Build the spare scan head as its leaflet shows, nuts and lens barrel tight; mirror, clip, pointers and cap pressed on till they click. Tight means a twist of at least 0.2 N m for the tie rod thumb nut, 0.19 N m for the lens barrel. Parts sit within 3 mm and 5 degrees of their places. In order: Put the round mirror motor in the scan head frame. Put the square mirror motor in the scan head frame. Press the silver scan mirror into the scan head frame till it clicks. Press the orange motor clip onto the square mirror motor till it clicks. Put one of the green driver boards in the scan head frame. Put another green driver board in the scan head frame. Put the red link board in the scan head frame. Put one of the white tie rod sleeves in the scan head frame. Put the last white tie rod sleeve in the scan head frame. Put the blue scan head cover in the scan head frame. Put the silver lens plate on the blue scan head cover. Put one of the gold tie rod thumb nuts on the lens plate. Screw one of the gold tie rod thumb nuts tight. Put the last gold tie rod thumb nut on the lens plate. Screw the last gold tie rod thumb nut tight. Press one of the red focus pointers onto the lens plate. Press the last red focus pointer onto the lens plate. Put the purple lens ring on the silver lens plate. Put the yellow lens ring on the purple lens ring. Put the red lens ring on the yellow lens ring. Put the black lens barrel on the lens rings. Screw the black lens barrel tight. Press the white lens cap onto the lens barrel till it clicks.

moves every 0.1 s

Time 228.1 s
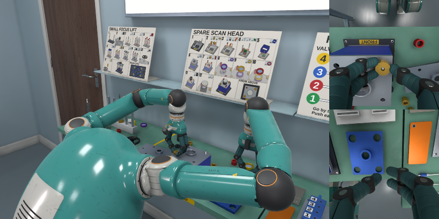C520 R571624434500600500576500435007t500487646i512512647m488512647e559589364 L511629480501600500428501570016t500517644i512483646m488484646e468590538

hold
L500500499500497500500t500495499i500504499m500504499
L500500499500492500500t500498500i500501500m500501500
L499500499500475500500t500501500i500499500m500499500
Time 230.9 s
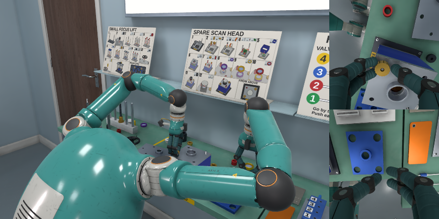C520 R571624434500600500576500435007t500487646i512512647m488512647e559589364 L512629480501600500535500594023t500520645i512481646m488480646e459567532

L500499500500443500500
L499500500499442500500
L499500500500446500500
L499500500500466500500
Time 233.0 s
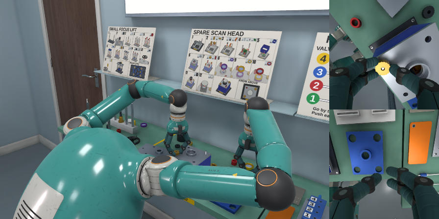C520 R571624434500600500576500435007t500487646i512512647m488512647e559589364 L512629480501600499597499523016t500517644i512483646m488484646e464578536

L499500499500557500500t500492497i500505499m500506498
L499500499500558500500m500505498
L499501499500558500500i500504498
L499501499500557500500i500504498e504511501
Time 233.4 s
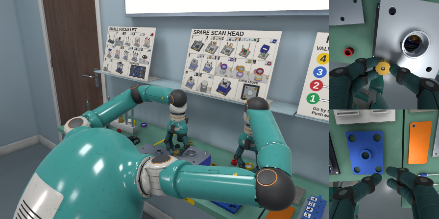C520 R571624434500600500576500435007t500487646i512512647m488512647e559589364 L512630479501600499581499442017t500517644i512483646m488484646e466584537

L499500499500557500500t500492497
L499500499500558499500e500500500
L499501500500557500500t500491497i500506499m500506498
L499500500500557500500e500502501
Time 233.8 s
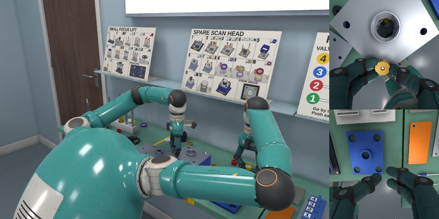C520 R571624434500600500576500435007t500487646i512512647m488512647e559589364 L512630479501600499500499400016t500516644i512482646m488484646e467586537

L499500500500557500500t500490497i500507498m500508498e499498500
L499500500500558499500t500491497
L499501500500558500500e498499502
L500501500500557500500t500493497i500506498m500507497e500498499
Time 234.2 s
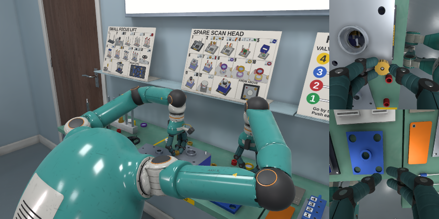C520 R571624434500600500576500435007t500487646i512512647m488512647e559589364 L511630479501600500425500434016t500516644i512482646m488483646e467587537

L500500500500557500500t500494498m500506498e501502500
L500501500500558500500i500505499e499500501
L500501500500557500500t500494498m500505498
L500500500500557500500t500494498i500504499e503507500
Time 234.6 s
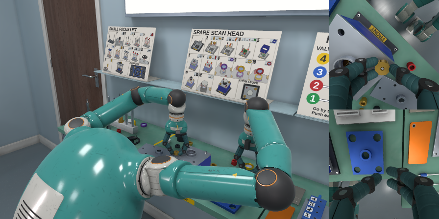C520 R571624434500600500576500435007t500487646i512512647m488512647e559589364 L511630480501600499401501513017t500516645i512482646m488483646e467587538

L501500500500558500500
L501501499500554500500t500495498
L500501499500534500500m500505499
L500500499500513500500m500504499
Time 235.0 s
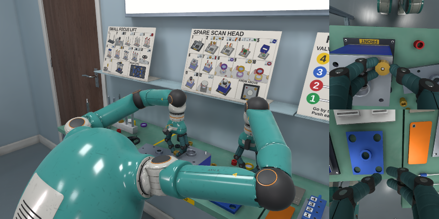C520 R571624434500600500576500435007t500487646i512512647m488512647e559589364 L511630480501600499427501568017t500517645i512483646m488483646e468591538

hold
hold
L500500498500497500500t500495498i500503499
L500500498500492500500t500498500i500501500m500501500
